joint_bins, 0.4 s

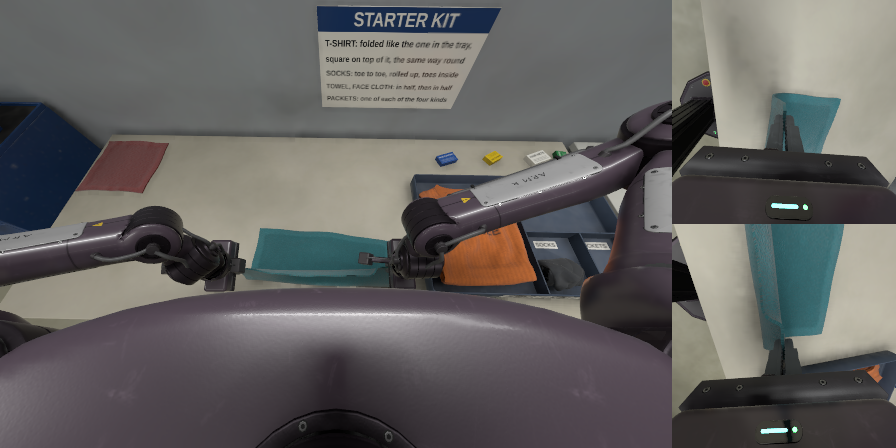R joints 92 39 -125 138 -64 -36 -87, 284 -145 126, 20 1 -98, 98 0 20, 3. L joints 83 80 -120 140 -59 -38 51, 282 259 125, 20 2 -98, 98 0 20, 3. Torso joints 845. Base. Head 0 63. Camera 118 1 715, 45 0 -89, 0 -100 0

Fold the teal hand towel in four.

123 127 124 126 132 122 126 0 130 127 117 126 137 124 123 0 129 128 128 128 128 128
